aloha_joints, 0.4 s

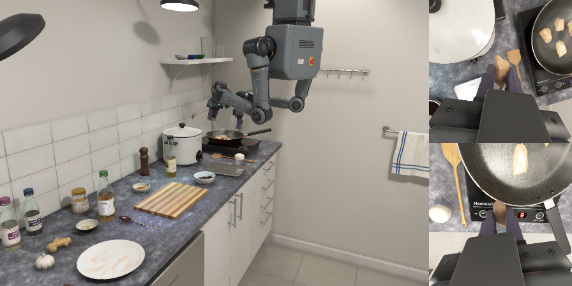R joints 5 -1 -32 95 -5 -98 -2, 412 -32 194, 6 -2 -100, 62 -78 5, 20. L joints -10 -8 8 124 -47 -93 34, 417 209 285, 38 -1 -93, -3 -100 0, 23. Torso joints 772. Base. Camera -1142 1542 708, 72 -63 -28, -65 -76 1
[-0.167, -0.138, 0.142, 2.165, -0.818, -1.615, 0.595, 0.25, 0.095, -0.014, -0.563, 1.658, -0.082, -1.710, -0.028, 0.22, 0.772, 0.000, 0.000, 0.000]

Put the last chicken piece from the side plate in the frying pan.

[-0.168, -0.138, 0.141, 2.165, -0.818, -1.614, 0.596, 0.24, 0.095, -0.013, -0.563, 1.659, -0.082, -1.711, -0.028, 0.21, 0.772, 0.004, -0.014, -0.008]
